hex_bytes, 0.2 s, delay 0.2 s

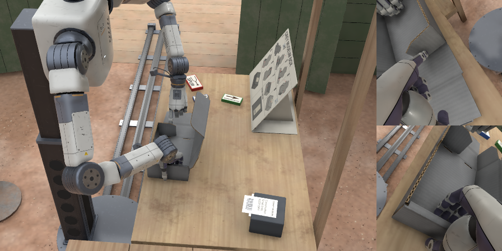R -78 1313 1225, -3 99 -11, 20 12 97, 40, tips 15 19 124, 21 74 126, 4 75 125, -12 75 122, -28 77 109. L -55 1294 1556, 1 95 31, 4 -31 95, 60, tips 16 -19 107, 26 -145 96, 6 -44 75, -10 -40 66, -21 -39 59. Base. Camera 2134, 0 66 75, 100 0 0

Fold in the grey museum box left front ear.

8008008008008008009318008008008008008008008008008008008008008008008387017757B67948FC5EA8008008008267FA7E8800800800800800800800800800800800800
